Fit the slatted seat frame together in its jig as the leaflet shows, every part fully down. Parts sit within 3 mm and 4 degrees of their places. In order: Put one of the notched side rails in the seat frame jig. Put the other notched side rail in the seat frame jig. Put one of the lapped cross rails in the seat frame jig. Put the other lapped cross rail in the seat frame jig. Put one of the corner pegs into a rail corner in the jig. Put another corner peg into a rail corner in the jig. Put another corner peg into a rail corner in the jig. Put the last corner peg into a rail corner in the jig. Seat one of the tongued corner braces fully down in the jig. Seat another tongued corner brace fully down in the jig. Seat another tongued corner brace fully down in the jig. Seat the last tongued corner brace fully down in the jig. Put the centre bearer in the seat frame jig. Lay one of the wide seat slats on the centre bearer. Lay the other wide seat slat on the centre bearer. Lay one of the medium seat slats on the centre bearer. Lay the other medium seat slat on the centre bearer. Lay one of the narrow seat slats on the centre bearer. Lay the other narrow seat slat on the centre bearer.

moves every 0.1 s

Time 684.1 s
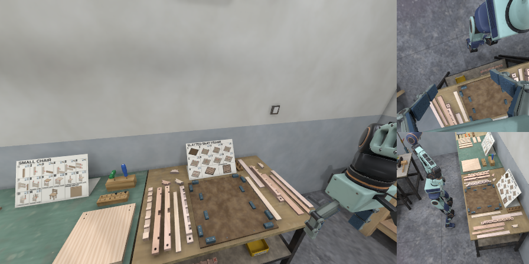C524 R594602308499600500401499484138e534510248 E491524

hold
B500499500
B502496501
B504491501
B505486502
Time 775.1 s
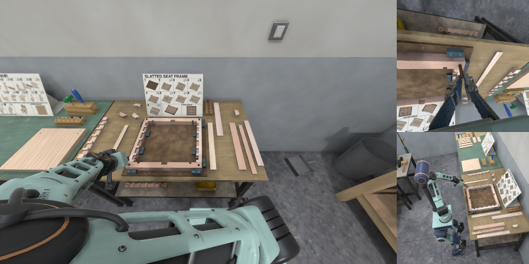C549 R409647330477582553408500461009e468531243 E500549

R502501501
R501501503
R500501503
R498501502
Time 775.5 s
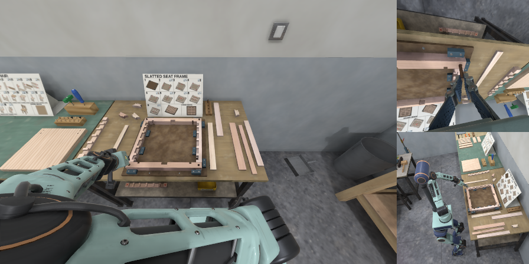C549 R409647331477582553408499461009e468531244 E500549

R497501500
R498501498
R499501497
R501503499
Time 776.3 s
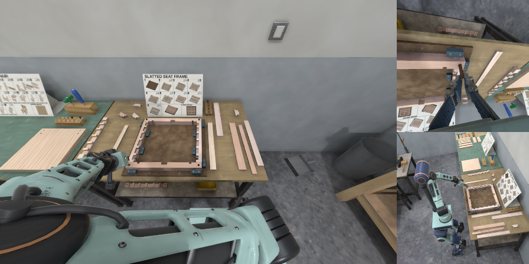C549 R408647330477582553408499461009e467532244 E500549

hold
R501499499
R501494499
R501489501
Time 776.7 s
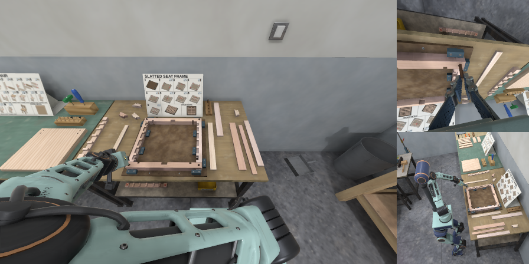C549 R409646330477582553408500461009e468531243 E500549

R501488501
R500493500
hold
hold
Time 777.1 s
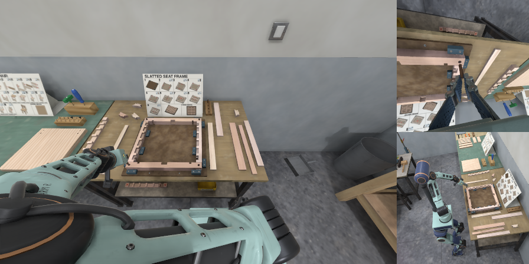C549 R409643330477582553408500461009e470529243 E500549

hold
R501504498
R501508497
R500508498
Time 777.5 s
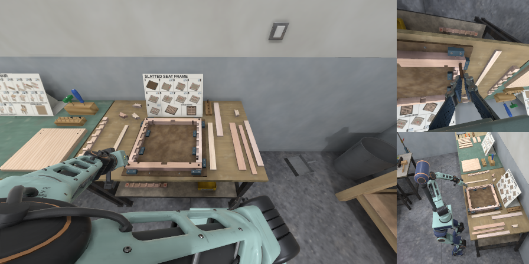C549 R409645329477582553408500461009e469530243 E500549

R499505501
R499504503
R499504503
R500504502
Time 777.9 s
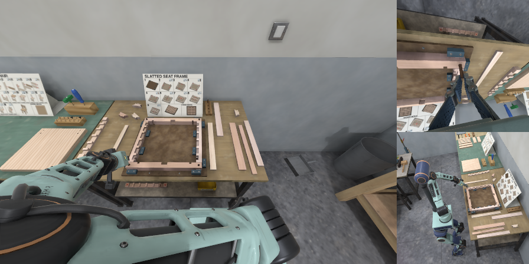C549 R409647330477582553408500461009e468531244 E500549

R500504500
R500504499
R500505499
hold
hold
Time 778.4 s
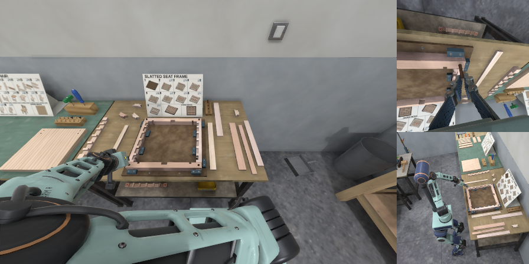C549 R409647331477582553408500461008e467532244 E500549

R501503500
R500501500
hold
R500500499
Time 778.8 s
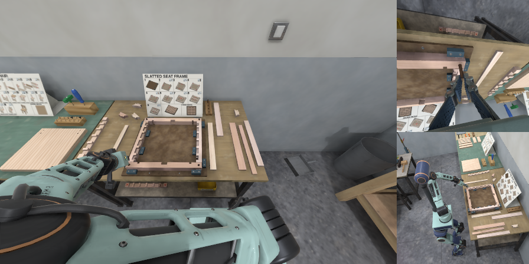C549 R409647330477582553408500461009e467531244 E500549

R500500498
hold
R501501500
R502501500
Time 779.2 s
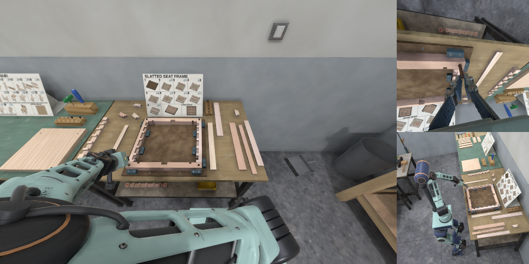C549 R409647330477582553408499461009e468531244 E500549

R502501501
hold
R500501502
R499501502
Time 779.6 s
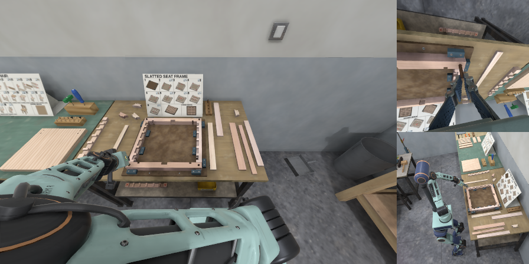C549 R409647330477582553408500461009e468531244 E500549

R499503501
R500505499
R500505499
hold
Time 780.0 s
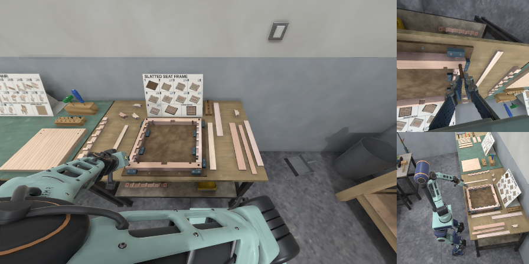C549 R409647331477582553408500461008e467532244 E500549

hold
R499503499
R499501499
R499500499
R500500498
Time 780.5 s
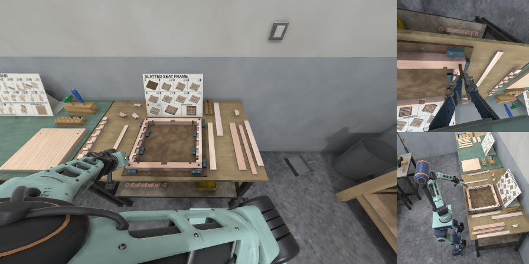C549 R409647330478582553408500461009e467532243 E500549

hold
R502501499
R502501501
R502501502
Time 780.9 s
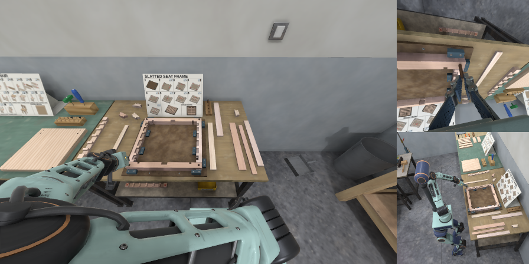C549 R409647330477582553408499461009e468531244 E500549

R500501502
R499501502
R498501501
R498501500
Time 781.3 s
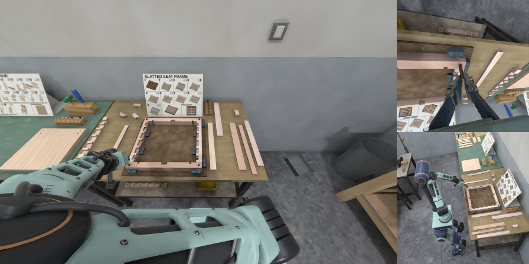C549 R409647330477582553408500461009e467531244 E500549

R499503499
R500505499
hold
hold
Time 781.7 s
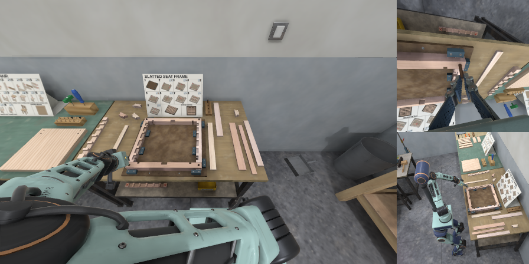C549 R409647330477582553408500461008e467532244 E500549

R499503499
R499501498
R500500498
R501500498
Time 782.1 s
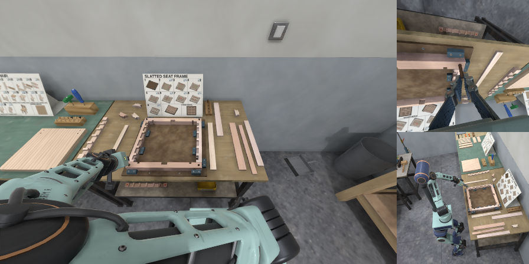C549 R409647330477582553408500461009e468531243 E500549

R502501500
R502501502
R501501503
R499500503
